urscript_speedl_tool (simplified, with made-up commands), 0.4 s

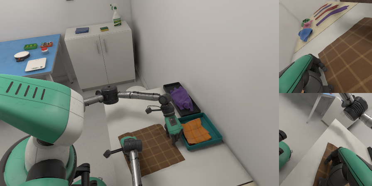R -105 787 502, 0 100 -1, -31 1 95, 25, tips 15 19 124, 15 75 125, 6 43 74, -10 40 66, -21 39 60. L 122 787 579, 1 100 0, -35 0 94, 25, tips 14 -19 124, 15 -74 125, 6 -44 74, -10 -40 66, -21 -39 60. Base. Camera 802, -3 63 78, 100 5 0

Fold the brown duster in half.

right: speedl(in_tool([-0.001, 0.000, 0.002, 0.00, 0.00, 0.00]), a=5)
right: rq_move(254)
right: set_thumb([0.006, 0.073, -0.018])
right: set_index([0.009, -0.070, -0.019])
right: set_middle([0.000, 0.000, -0.007])
right: set_ring([0.000, 0.000, -0.006])
right: set_little([0.000, 0.000, -0.005])
left: speedl(in_tool([-0.001, 0.001, -0.002, 0.00, 0.00, 0.00]), a=5)
left: rq_move(255)
left: set_thumb([0.008, -0.070, -0.018])
left: set_index([0.010, 0.067, -0.018])
left: set_middle([0.000, 0.001, -0.007])
left: set_ring([0.000, 0.002, -0.006])
left: set_little([0.001, 0.000, -0.004])
set_base([0.000, 0.000, 0.000])
